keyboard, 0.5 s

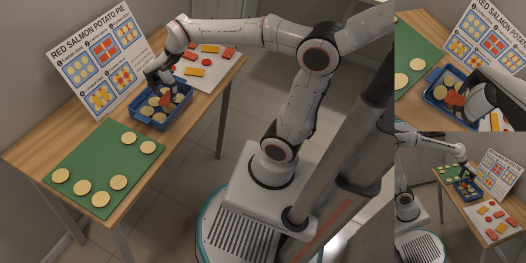R -92 813 839, 23 97 -10, -84 25 47, 20, tips 21 38 177, 21 96 178, 9 62 97, -14 59 86, -31 57 78. Base. Camera 909, 2 77 63, 100 -3 0

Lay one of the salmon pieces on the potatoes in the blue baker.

> a19 f45 s24 k1 e1 l1 x15 thumb 0 -2 1 index -1 1 1 middle 0 0 2 ring 0 -1 1 little 0 0 1
